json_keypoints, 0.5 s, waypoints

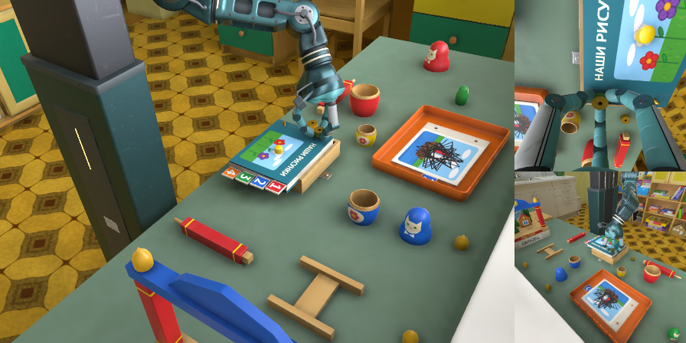R 211 -311 74, 0 1 -100, 42 91 0, 20, tips 0 -18 152, 15 9 151, -16 9 152. Base. Camera -541 -765 670, 59 51 -63, 61 -79 -7
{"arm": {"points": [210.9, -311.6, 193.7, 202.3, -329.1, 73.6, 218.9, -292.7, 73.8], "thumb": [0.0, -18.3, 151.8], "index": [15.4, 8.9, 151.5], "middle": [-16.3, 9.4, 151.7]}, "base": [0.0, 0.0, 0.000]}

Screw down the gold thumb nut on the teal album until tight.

{"arm": {"points": [211.0, -312.1, 195.0, 199.2, -311.4, 74.9, 224.1, -311.2, 75.1], "thumb": [0.0, -3.3, 143.8], "index": [-2.6, -1.1, 140.5], "middle": [2.7, -1.6, 139.7]}}
